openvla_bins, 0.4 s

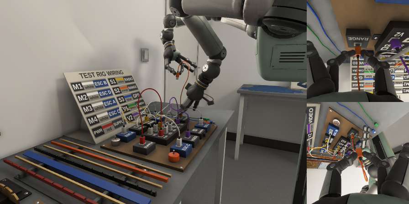R 121 -157 1047, 20 93 -30, 97 -13 22, 10, tips 0 -10 143, 23 102 129, 0 18 147, -23 104 128. L 141 45 958, -48 78 41, -51 13 -85, 10, tips 0 15 146, 23 -102 130, 0 -13 144, -23 -103 129. Base. Camera 317, 0 -98 -21

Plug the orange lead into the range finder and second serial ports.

128 128 128 128 128 128 0 128 128 128 128 128 128 128 128 128 128 128 128 128 128 128 128 128 128 0 128 128 128 128 128 128 128 128 128 128 128 128 128 128 128
